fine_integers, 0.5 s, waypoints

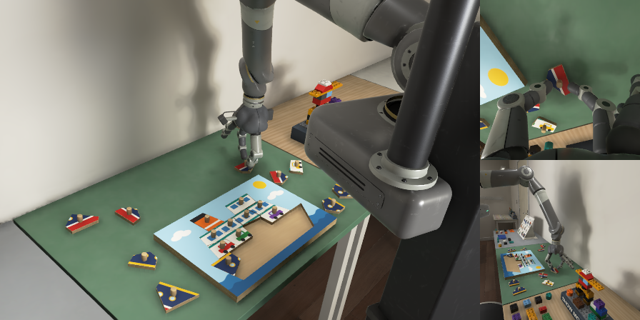R 629 -10 40, 0 0 -100, 99 -10 0, 28, tips 0 -26 176, 30 124 157, 0 25 178, -30 124 157. Base. Camera -436 630 782, 74 -43 -52, -45 -89 9
62853,-988,3994,-23321,-21048,35,2769,0,-2612,17584,3035,12436,15668,0,2488,17765,-3034,12450,15720,0,0,0

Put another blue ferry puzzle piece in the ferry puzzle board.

62870,-983,3427,-23281,-21172,-37,1161,0,-1680,17582,3034,12417,15706,0,1726,17765,-3034,12455,15745,13,0,5
